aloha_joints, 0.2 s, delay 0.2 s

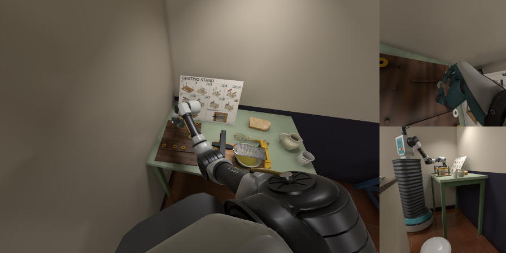R joints 33 4 71 21 -72 -29, 606 -214 912, -1 0 -100, 89 45 -1, 7, tips 18 30 107, 18 61 109, 7 44 64, -10 42 57, -21 41 53. Torso joints 448. Base. Head -26 49. Camera 63 -37 1548, 59 -29 -75, -43 -90 0
[0.582, 0.071, 1.243, 0.364, -1.263, -0.502, 0.07, 0.018, 0.030, 0.107, 0.018, 0.061, 0.109, 0.007, 0.044, 0.064, -0.010, 0.042, 0.057, -0.021, 0.041, 0.053, 0.448, 0.000, 0.000, 0.000, -0.449, 0.849]

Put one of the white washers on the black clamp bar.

[0.585, 0.075, 1.239, 0.367, -1.261, -0.503, 0.00, 0.018, 0.034, 0.105, 0.019, 0.055, 0.106, 0.007, 0.044, 0.064, -0.010, 0.042, 0.057, -0.021, 0.041, 0.053, 0.448, 0.000, 0.000, 0.000, -0.449, 0.849]
